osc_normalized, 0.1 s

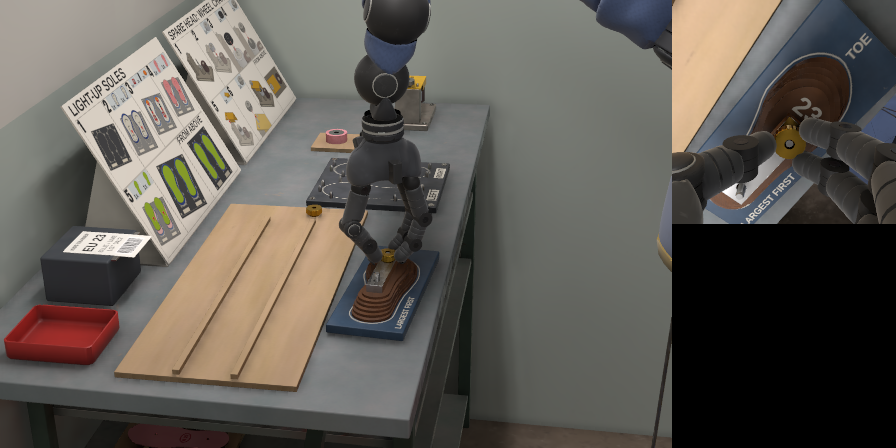R 579 -191 75, -1 0 -100, -98 -22 1, 15, tips 0 -18 176, 15 22 177, -15 18 178. Camera 870 1295 789, -13 -90 -41, -99 16 -3

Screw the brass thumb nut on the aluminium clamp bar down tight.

[-0.001, -0.004, -0.001, 0.001, 0.018, -0.176, 1.00, 0.000, 0.000, 0.000, 0.000, 0.000, 0.000, 0.000, 0.000, 0.000]
